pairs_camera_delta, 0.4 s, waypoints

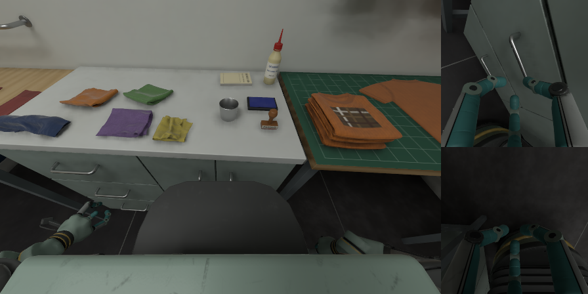R 419 457 638, 0 62 79, -50 68 -54, 24, tips 0 -20 147, 18 10 146, -17 10 147. L -501 264 610, -7 -16 99, -7 -98 -16, 34, tips 0 25 147, 22 -12 146, -22 -13 147. Base. Head 0 52. Camera 764, 0 -62 -79

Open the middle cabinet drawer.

R: position x=+0 y=+1 z=+1 grip=-1 thumb thumb_x=+0 thumb_y=+0 thumb_z=+0 index index_x=+1 index_y=+1 index_z=+0 middle middle_x=+0 middle_y=+0 middle_z=+0 | L: position x=-9 y=-33 z=+76 rotation rx=+11.9 ry=-1.2 rz=+1.1 grip=+1 thumb thumb_x=+0 thumb_y=+0 thumb_z=+0 index index_x=+0 index_y=+0 index_z=+1 middle middle_x=+0 middle_y=+0 middle_z=+0 | base forward=+0 left=+0 turn_left=+0.0
